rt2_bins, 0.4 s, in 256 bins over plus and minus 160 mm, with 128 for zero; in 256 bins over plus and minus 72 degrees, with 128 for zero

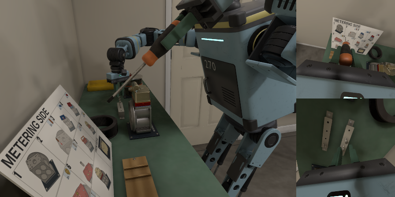R 516 -235 952, 0 0 -100, 86 52 0, 23. L 443 363 1253, 73 0 -68, 0 -100 0, 29. Base. Camera 556 735 1276, -19 -92 -35, -98 21 -3

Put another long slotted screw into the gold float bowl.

0 128 136 110 127 128 128 203 128 128 128 128 128 128 229 128 128 128
